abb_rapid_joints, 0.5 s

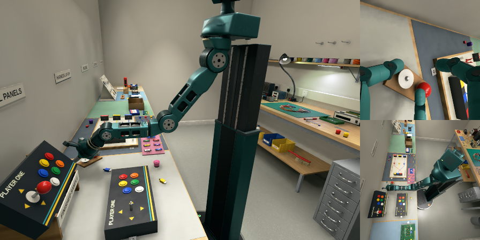R joints 15 31 60 -10 -44 106, 634 -276 73, 22 -81 -54, -77 -49 42, 56, tips 0 -36 152, 31 18 153, -32 19 152. Torso joints 753. Base. Camera 639 679 553, -48 -81 -33, -87 50 4
MoveAbsJ [15.4,30.6,59.7,-9.9,-44.5,106.1], vmax, fine, tool0;
g_MoveTo 56.3;
Set_thumb [0.0,-36.4,152.3];
Set_index [31.1,18.0,152.6];
Set_middle [-32.1,18.5,152.3];
Set_torso [753.0];
Set_base [0.0,0.0,0.0];

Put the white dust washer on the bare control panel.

MoveAbsJ [17.2,31.4,52.5,-9.2,-37.8,105.1], vmax, fine, tool0;
g_MoveTo 56.4;
Set_thumb [0.0,-37.0,152.4];
Set_index [31.2,18.0,152.5];
Set_middle [-31.9,18.5,152.4];
